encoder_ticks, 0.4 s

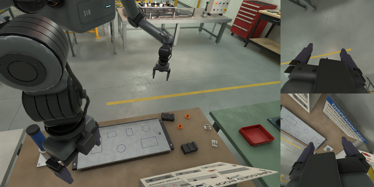R joints -20 99 7 127 -74 -1 129, 320 -432 381, 0 0 -100, 0 -100 0, 94. L joints -13 46 -10 98 -69 -46 10, 288 391 108, 1 0 -100, -98 -21 -1, 94. Torso joints 710. Base. Camera 511 -538 758, -29 70 -66, 91 42 5
1821,3179,2122,3488,1210,2038,3512,94,1903,2573,1933,3163,1262,1527,2159,94,710,0,0,2048

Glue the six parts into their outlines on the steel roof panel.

1817,3182,2124,3489,1212,2038,3513,94,1902,2574,1933,3164,1263,1528,2159,94,710,10,30,1880
